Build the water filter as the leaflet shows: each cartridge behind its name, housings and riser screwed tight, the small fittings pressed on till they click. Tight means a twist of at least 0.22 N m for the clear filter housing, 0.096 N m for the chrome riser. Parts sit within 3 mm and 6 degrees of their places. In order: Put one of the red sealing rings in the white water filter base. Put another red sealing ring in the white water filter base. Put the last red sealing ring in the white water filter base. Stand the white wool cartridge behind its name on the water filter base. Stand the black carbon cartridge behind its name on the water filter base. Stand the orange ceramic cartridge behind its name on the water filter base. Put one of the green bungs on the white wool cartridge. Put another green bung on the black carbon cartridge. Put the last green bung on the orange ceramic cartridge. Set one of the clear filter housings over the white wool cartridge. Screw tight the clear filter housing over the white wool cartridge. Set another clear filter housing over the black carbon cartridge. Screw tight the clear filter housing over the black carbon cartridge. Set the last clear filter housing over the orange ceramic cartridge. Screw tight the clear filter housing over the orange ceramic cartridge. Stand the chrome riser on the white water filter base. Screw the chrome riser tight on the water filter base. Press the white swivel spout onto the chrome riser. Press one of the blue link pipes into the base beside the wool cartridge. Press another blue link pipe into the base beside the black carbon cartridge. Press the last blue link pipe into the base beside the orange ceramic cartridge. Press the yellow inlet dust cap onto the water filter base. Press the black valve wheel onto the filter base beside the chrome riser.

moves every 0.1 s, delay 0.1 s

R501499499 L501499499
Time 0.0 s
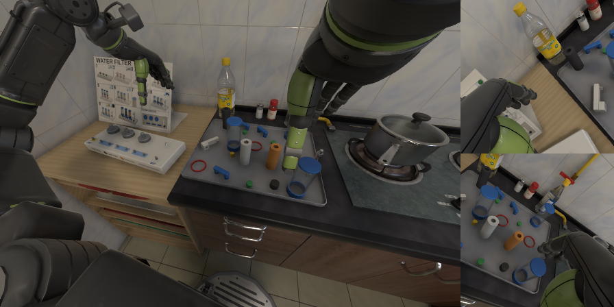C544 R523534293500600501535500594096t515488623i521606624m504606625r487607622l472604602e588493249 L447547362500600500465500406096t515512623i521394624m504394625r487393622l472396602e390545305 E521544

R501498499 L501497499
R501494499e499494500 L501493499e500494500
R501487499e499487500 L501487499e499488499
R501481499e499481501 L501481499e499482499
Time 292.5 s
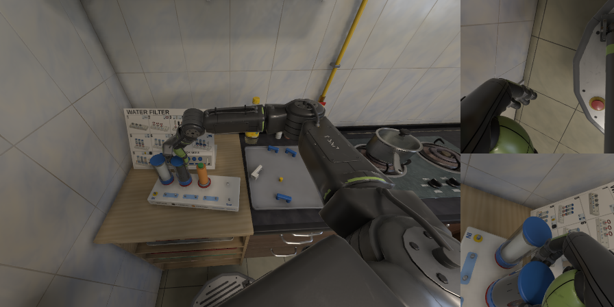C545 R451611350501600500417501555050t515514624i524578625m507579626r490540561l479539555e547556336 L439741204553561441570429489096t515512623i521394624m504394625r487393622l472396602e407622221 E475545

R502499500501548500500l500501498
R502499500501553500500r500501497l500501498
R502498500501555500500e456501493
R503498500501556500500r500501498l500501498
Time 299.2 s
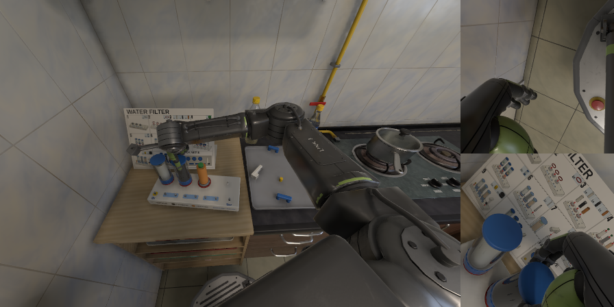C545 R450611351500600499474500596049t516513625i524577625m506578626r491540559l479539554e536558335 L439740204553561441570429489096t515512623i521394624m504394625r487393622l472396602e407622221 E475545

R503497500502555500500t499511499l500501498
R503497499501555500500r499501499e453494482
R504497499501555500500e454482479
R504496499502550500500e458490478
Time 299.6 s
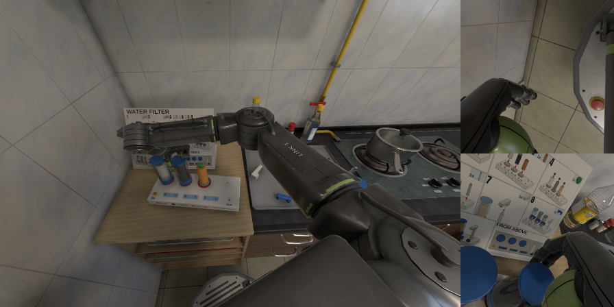C545 R451612351499600499552501585049t516513625i524576626m506578626r490541557l479540552e516558329 L439740204553561441570429489096t515512623i521394624m504394625r487393622l472396602e407622221 E475545

R503495499502540500500t498512499r500501499l500501499e467501480
R503496498501527500500e478504485
R503496498500513500500e489501492
hold
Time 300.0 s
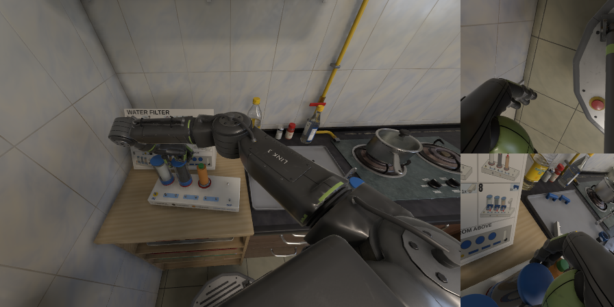C545 R451613351500600500588500547050t515512625i524576626m506577626r490542556l478541551e502557320 L439741204553561441570429489096t515512623i521394624m504394625r487393622l472396602e408622221 E475545

hold
hold
R502499499500500500500
hold
hold
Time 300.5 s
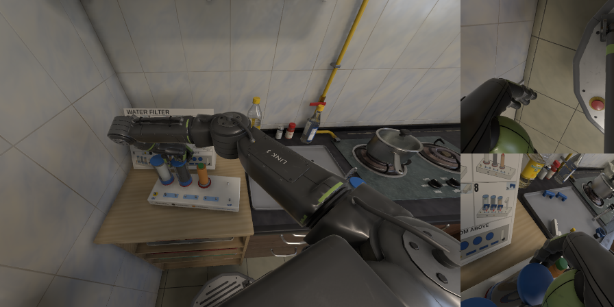C545 R451612351500600500589499546049t515512625i524575625m506577626r490542556l478541551e501557320 L439741204553561441570429489096t515512623i521394624m504394625r487393622l472396602e408622221 E475545

hold
R502497498500493500500t500508499i499497499m500496499r500501500
R501497498500486500500t500502500i500499500m500499500r500501500
R501497499499475500500t499498500i500501500m500502500r500499500
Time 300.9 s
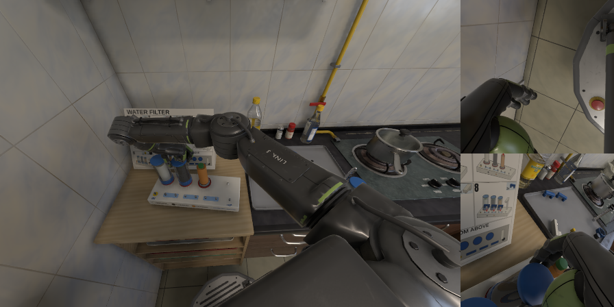C545 R451612351501600501586499551050t516512625i524576625m506577626r490542556l478541551e503557322 L439741204553561441570429489096t515512623i521394624m504394625r487393622l472396602e408622221 E475545

R501497499499465500500t499496500i500503500m500503500r500499500
R501498499499457500500t499495500i500507500m500506500r500499501l500500501e532489518
R501500499499452500500t499497500i500507500r500499504l500500503
R501501499499451500500t500501500i500504500l500499503
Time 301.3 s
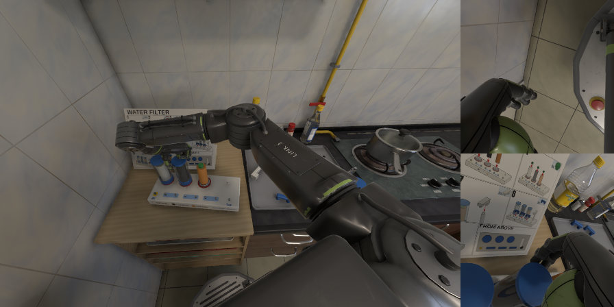C545 R451612351500600500548500588060t515507625i524582626m506582626r490541557l478541552e516553329 L439741205553561441570429489096t515512623i521394624m504394625r487393622l472396602e408622221 E475545

R501501499499450500500r500499506l501498505e542492515
R501500499499450500500l500499503
R501499498499450500500t500502500r500500504l500500503e543496510
R501500498499451500500r500500502l500500502
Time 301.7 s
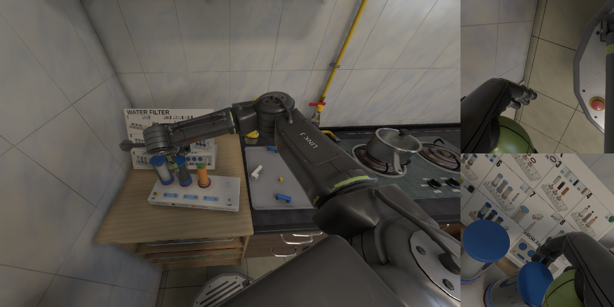C545 R450612351500600500475500597061t515509625i524584626m506584626r490540564l478540557e534551334 L439741204553561441570429489096t515512623i521394624m504394625r487393622l472396602e408622221 E475545

R502500499499451500500r500500502
R502500499499454501500e529499502
R501498500499459501500l501500501e519496501
R501498500499462501500
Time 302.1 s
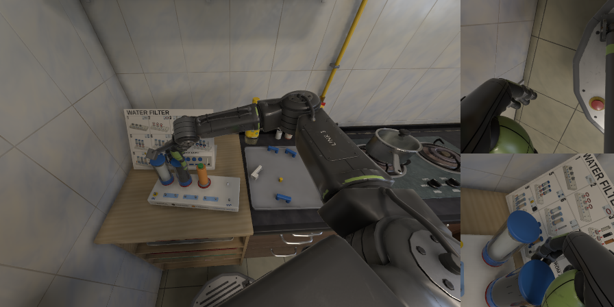C545 R451612350501600500423501564060t515510625i524584626m506584626r490540566l478540558e544550335 L439741204553561441570429489096t515512623i521394624m504394625r487393622l472396602e407622221 E475545

R501498500500463501500
R501501500499464500500
R500498500499464500500
R500499498500462501500e488531499
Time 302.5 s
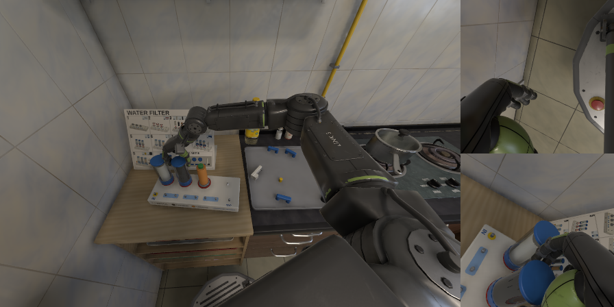C545 R451612350501600500400501508060t515510625i524584626m506584626r490540566l479540559e546556336 L439741204553561441570429489096t515512623i521394624m504394625r487393622l472396602e408622221 E475545

R501499497500462501500e482537497
R501500497499466500500
R501499498500472500500
R501499499500484500500
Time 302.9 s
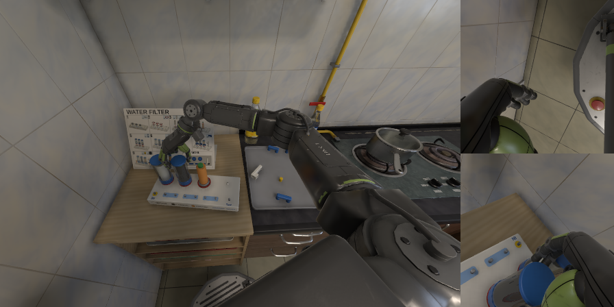C545 R451611350500600500410500457060t515510625i524584626m506584626r490540566l479540559e538565334 L439740204553561441570429489096t515512623i521394624m504394625r487393622l472396602e407622221 E475545

hold
hold
hold
hold
